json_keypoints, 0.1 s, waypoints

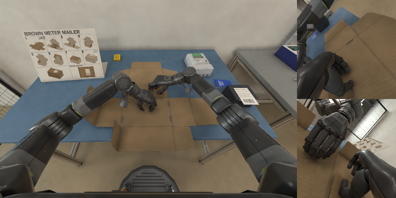R 547 -29 886, -1 53 -85, -1 85 53, 17, tips 17 25 107, 17 70 108, 6 43 74, -10 41 66, -21 40 59. L 427 11 876, 0 0 -100, -2 100 0, 23, tips 16 -27 123, 21 -65 124, 4 -66 124, -12 -69 122, -27 -71 109. Base. Head 0 50. Camera 79 1 1401, 63 0 -78, 0 -100 0
{"right": {"points": [548.3, -92.4, 987.5, 547.1, -44.6, 875.9, 546.6, -13.3, 895.4], "thumb": [17.1, 24.9, 106.8], "index": [17.0, 70.2, 107.6], "middle": [6.2, 43.3, 73.9], "ring": [-9.6, 40.6, 65.9], "little": [-21.1, 39.5, 59.1]}, "left": {"points": [427.3, 10.8, 996.4, 426.9, 32.3, 876.4, 427.6, -10.8, 876.4], "thumb": [15.6, -27.3, 123.1], "index": [21.0, -64.7, 124.2], "middle": [3.7, -66.0, 124.1], "ring": [-12.0, -69.3, 121.7], "little": [-27.5, -70.8, 109.4]}, "base": [0.0, 0.0, 0.000], "head": [0.001, 0.871]}

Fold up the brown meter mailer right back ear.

{"right": {"points": [547.9, -128.4, 1056.2, 547.0, -81.6, 944.0, 546.5, -48.3, 964.7], "thumb": [17.0, 22.3, 106.7], "middle": [6.2, 43.3, 73.8], "ring": [-9.6, 40.6, 65.2], "little": [-21.5, 39.3, 57.6]}, "left": {"points": [426.5, 11.6, 982.5, 425.5, 25.3, 862.5, 425.9, -2.2, 862.5], "thumb": [15.5, -35.1, 122.1], "index": [20.8, -63.1, 124.2], "middle": [3.7, -65.2, 124.2], "ring": [-12.0, -69.5, 121.7], "little": [-27.4, -70.7, 109.4]}, "base": [0.0, -0.1, -0.001], "head": [0.010, 0.865]}
